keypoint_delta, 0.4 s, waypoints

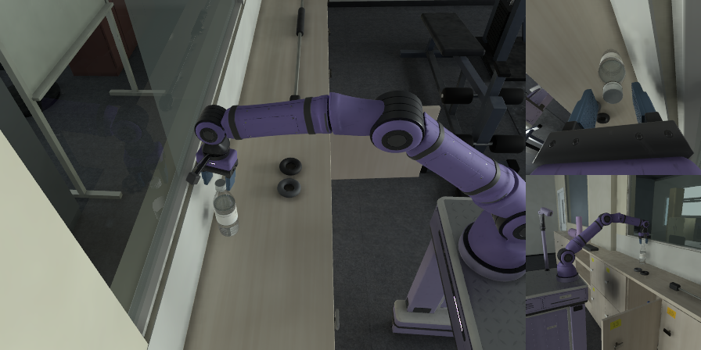R -165 810 748, -6 100 -3, -94 -4 33, 55. Camera 2023, -4 73 68, 100 6 0

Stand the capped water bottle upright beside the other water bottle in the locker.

R535520528419484425439468461
